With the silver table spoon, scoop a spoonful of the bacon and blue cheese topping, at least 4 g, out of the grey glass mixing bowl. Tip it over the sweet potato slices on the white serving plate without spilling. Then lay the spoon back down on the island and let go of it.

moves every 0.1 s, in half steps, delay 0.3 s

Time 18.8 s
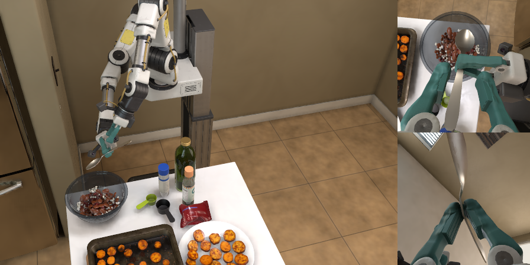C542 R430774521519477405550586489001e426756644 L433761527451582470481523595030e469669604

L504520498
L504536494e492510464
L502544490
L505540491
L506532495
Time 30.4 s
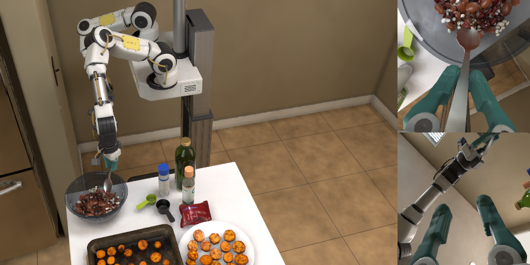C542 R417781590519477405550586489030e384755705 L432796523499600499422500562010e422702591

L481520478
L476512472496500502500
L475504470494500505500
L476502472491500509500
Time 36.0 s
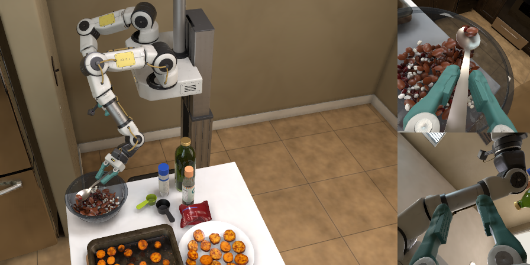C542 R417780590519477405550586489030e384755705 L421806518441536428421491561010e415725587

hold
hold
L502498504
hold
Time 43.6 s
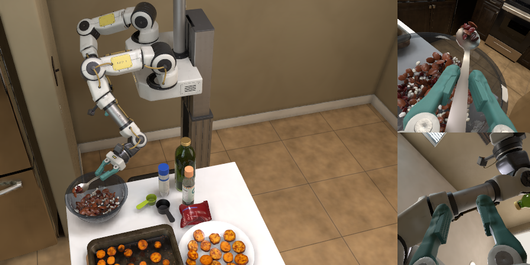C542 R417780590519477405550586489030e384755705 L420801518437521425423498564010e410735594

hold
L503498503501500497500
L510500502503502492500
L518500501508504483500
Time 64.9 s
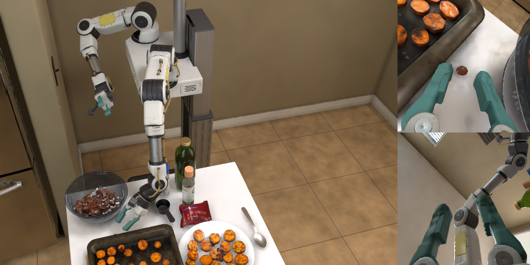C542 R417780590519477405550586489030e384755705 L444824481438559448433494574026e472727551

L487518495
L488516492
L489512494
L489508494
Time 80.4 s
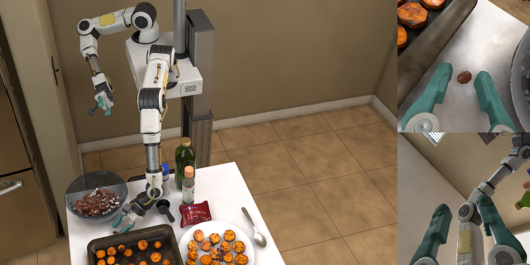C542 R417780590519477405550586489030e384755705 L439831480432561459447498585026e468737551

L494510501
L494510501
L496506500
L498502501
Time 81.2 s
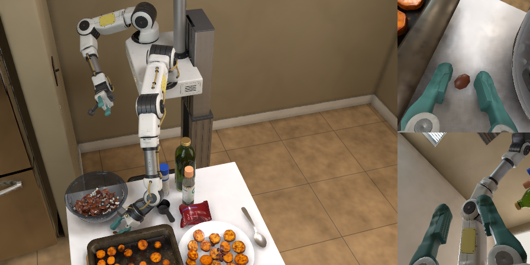C542 R417780591519477405550586489030e384755705 L436833480430563467457500590026e467744551

L501500502500500500490
hold
L500500504500500500493
hold
hold
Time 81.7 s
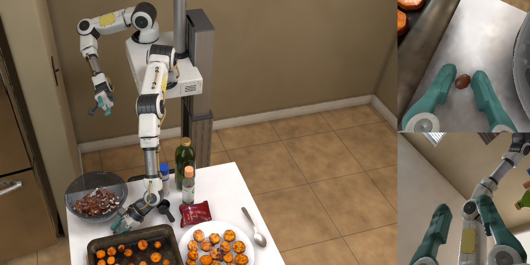C542 R417780590519477405550586489030e384755705 L437834480430563467457500591017e467744551

hold
L500500504500500500490
L501498502
L501498502500500500508
hold
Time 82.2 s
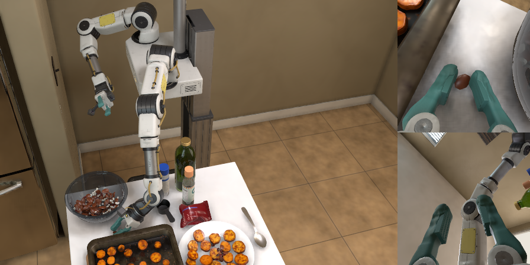C542 R417780590519477405550586489030e384755705 L436834480430563467457500591011e467744551

hold
hold
hold
L503496501
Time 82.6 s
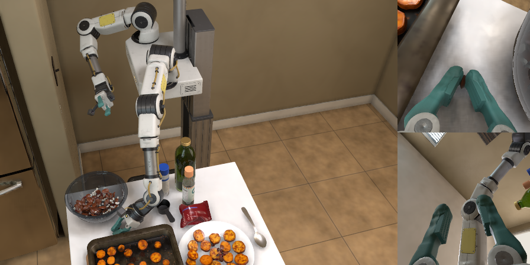C542 R417780590519477405550586489030e384755705 L436834480430563467458500591004e467744551

L503492501
L503488503
L504484505e508484498
L510480507
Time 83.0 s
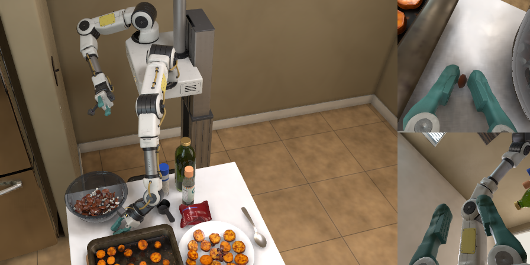C542 R417780590519477405550586489030e384755705 L436834480430563467458500591011e467744551

L514478507
L517478508
L517476508
L515478508
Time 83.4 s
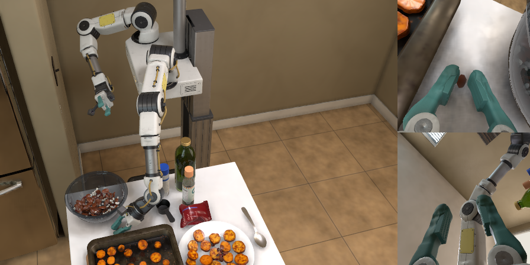C542 R417780590519477405550586489030e384755705 L437831480430563467457500590011e468741551

L512482508
hold
L503496503
hold
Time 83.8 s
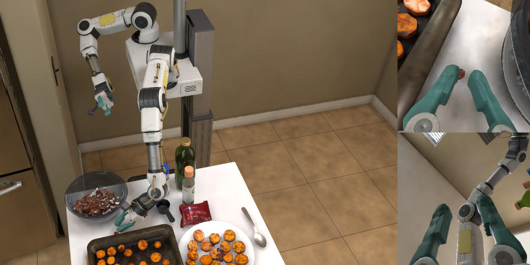C542 R417780590519477405550586489030e384755705 L440827481430563467457500590011e469735551

hold
hold
L498506501499490503517
L497514497497480503500
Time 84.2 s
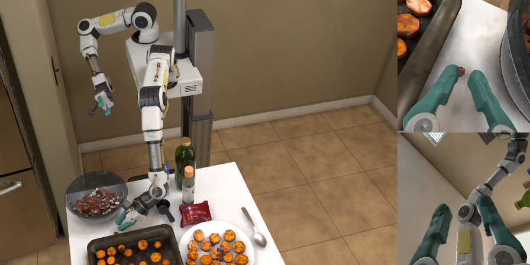C542 R417780590519477405550586489030e384755705 L441826482430563467458500591011e470735551

L493518494496478506500
L493518494497480503500
L493514494
L491510495498494501500
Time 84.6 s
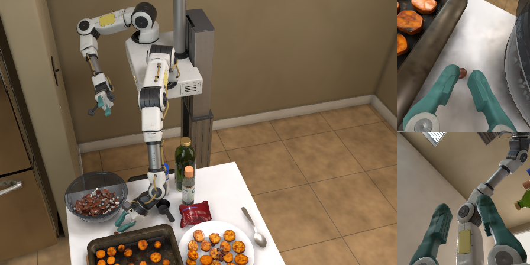C542 R417780590519477405550586489030e384755705 L440828481432562461450500587011e470735551

L491508495
L492508497
L497506499
L498506501
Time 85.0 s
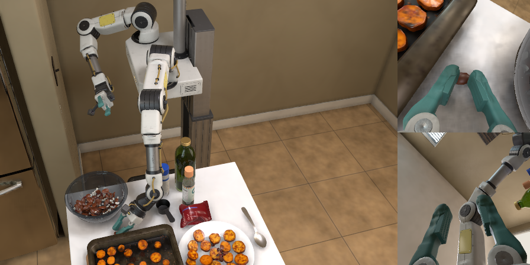C542 R417780590519477405550586489030e384755705 L438832479434560455444500583011e469738551

L501502502
hold
hold
L501502502500500500488
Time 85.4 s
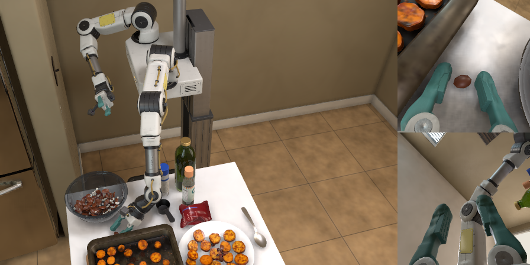C542 R417780590519477405550586489030e384755705 L438833479434560455444500583028e469740551

hold
hold
hold
hold
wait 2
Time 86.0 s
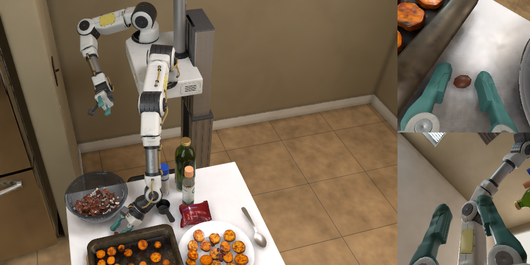C542 R417780591519477405550586489030e384755705 L438833479434560455444500583028e469741551

hold
L501500502500500500494
hold
hold
hold
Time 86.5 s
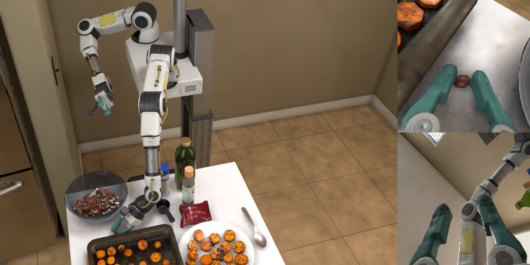C542 R417780591519477405550586489030e384755705 L438833479434560455444500583016e469741551

hold
hold
L501500502500500500503
hold
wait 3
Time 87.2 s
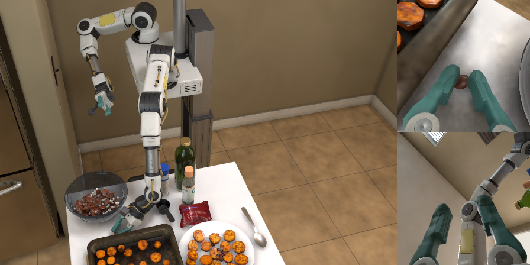C542 R417780590519477405550586489030e384755705 L438834479434560455444500583010e469741551

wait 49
L499498503
L499494503
L499492503
L501488502
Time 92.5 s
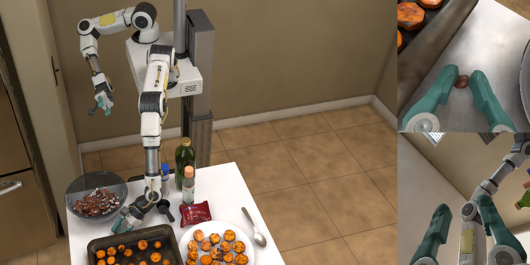C542 R417780590519477405550586489030e384755705 L438833479434560455444500583013e469741551

L504484505
R502498504 L508482507
L510482508
L510482508
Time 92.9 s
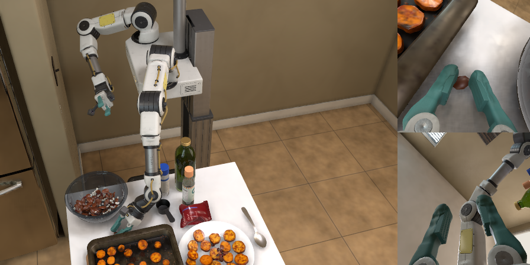C542 R417780590519477405550586489030e384755705 L437832478434560455444500583013e469740551

L510486508
L508488507
L505492506
hold
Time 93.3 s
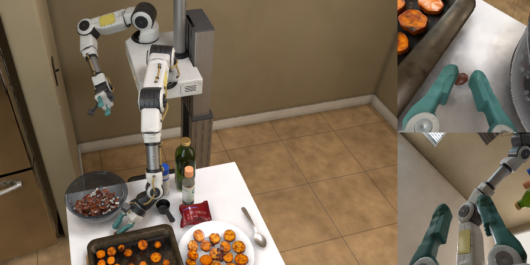C542 R417780590519477405550586489030e384755705 L439829480434560455444500583013e469736551

hold
hold
L502498504500500500512
hold
hold
L501496502
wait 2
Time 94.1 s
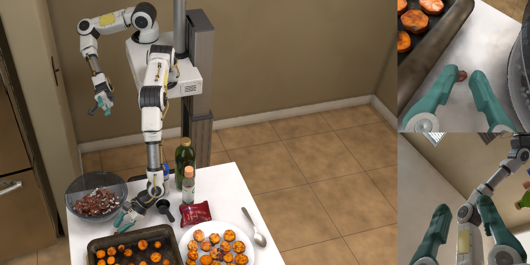C542 R417780590519477405550586489030e384755705 L440828480434560455444500583013e470734551

L501500502
L497506499
L494512496
L491514495
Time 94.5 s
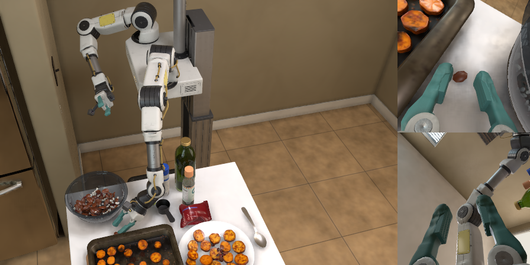C542 R417780590519477405550586489030e384755705 L440828480434560455444500583025e470734551

L492514497
L495512498
L497508499500500500500
L498508501
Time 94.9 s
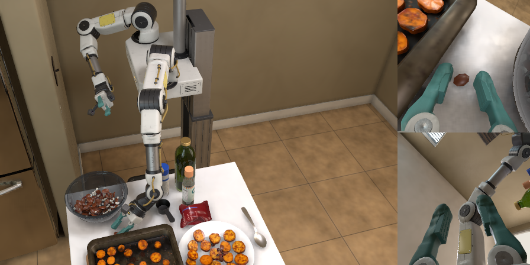C542 R417780590519477405550586489030e384755705 L438831479434560455444500583025e469737551

hold
L501500502
hold
hold
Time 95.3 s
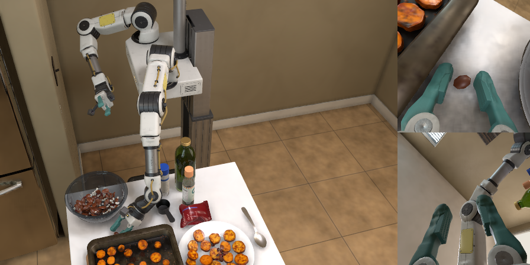C542 R417780590519477405550586489030e384755705 L438833478434560455444500583025e469741551

L501500502500500500490
hold
hold
hold
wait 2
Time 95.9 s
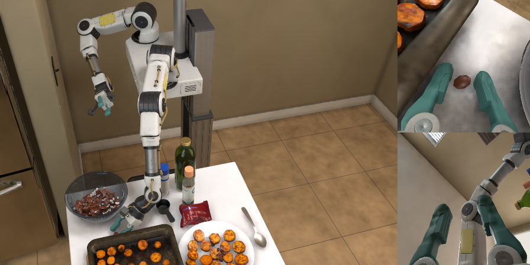C542 R417780590519477405550586489030e384755705 L438833478434560455444500583025e469741551

L501500502502500499492
L501500502500500500492
L502500504500500500504
hold
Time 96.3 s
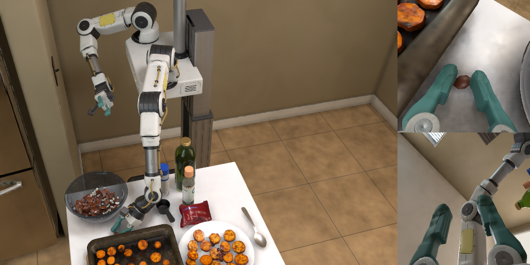C542 R417780590519477405550586489030e384755705 L438834478434560455444500583011e469741551

L502498504
L502494504
L502490504
L502488504
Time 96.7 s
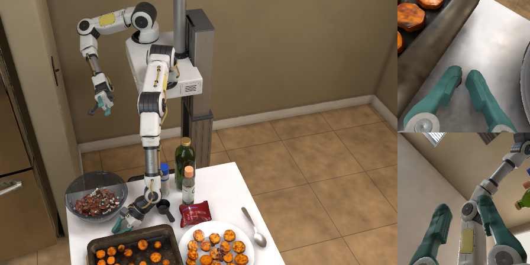C542 R417780590519477405550586489030e384755705 L438833478434560455444500583006e469741551

L505482506
L510478508
L513478509
L513482509
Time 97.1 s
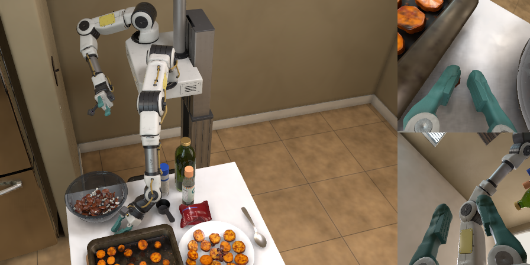C542 R417781590519477405550586489030e384755705 L438832478434560455444500583009e468740551

L508488507
hold
L502496504
hold
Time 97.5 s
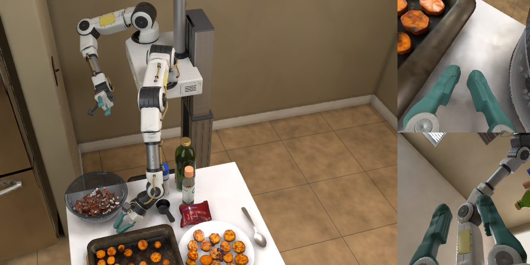C542 R417780590519477405550586489030e384755705 L440829480434560455444500583009e469735551

hold
L506490504
L509480505500500500504e511484499
L517464508
L524448509500500500509
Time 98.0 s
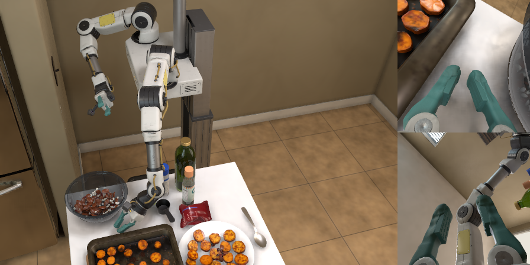C542 R417780590519477405550586489030e384755705 L440828480434560455444500583009e469734551

L529432511
L528420509500500500510
L528410509
L525400511500502500508
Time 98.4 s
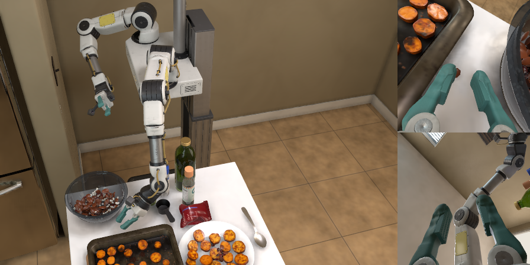C542 R417780590519477405550586489030e384755705 L444821481434560455444500583018e471728551

L523398511
L518404511500502500504
L513424509
L508446507
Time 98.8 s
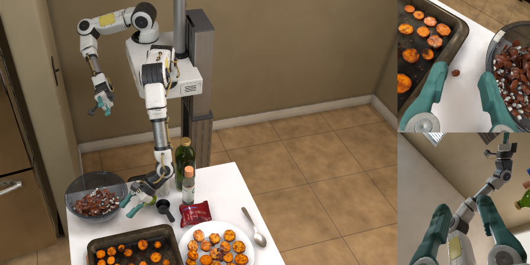C542 R417780590519477405550586489030e384755705 L449803483434560455444500583036e472713555

L504472505
L503488503
hold
hold
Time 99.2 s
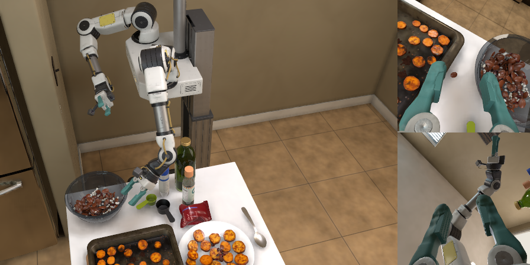C542 R417780590519477405550586489030e384755705 L451789484434560455444500583040e471701560

L502498504
hold
hold
hold
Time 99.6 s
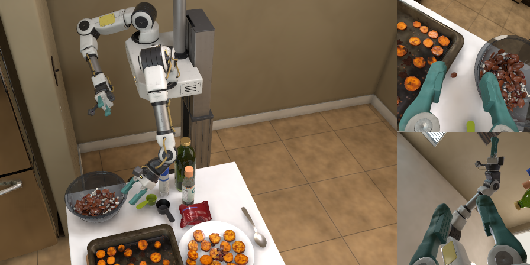C542 R417780590519477405550586489030e384755705 L451789484434560456444500583040e471701560

hold
hold
hold
hold
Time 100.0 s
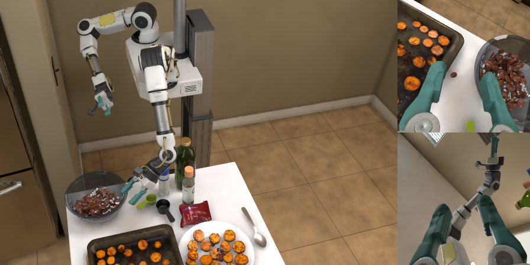C542 R417780590519477405550586489030e384755705 L451789484434560456444500583040e471701560

hold
hold
hold
hold
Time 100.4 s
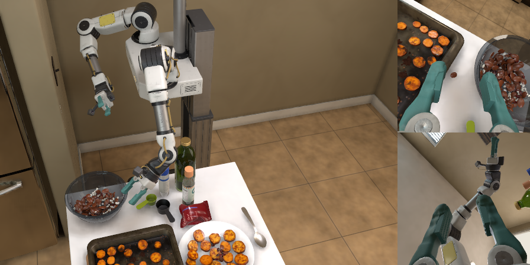C542 R417780590519477405550586489030e384755705 L451789484434560456444500583040e471701560

done
